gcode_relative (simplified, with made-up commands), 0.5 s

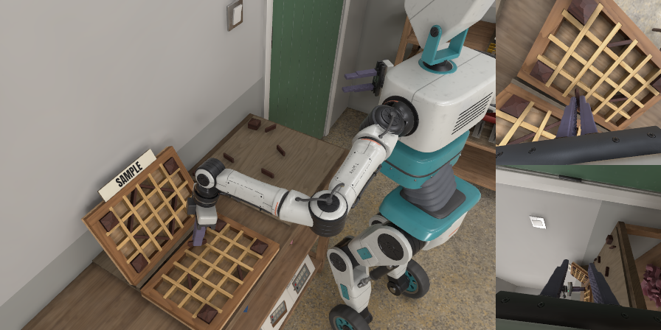R 420 -86 195, 42 91 0, 1 0 -100, 45. L 256 709 73, 10 18 -98, -89 46 0, 8. Base. Camera -425 1073 1070, 57 -46 -68, -63 -78 0

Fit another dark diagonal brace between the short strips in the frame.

T2 G91 G1 X0.6 Y-0.3 Z-10.5 A0.0 B0.0 C0.0 S0.0
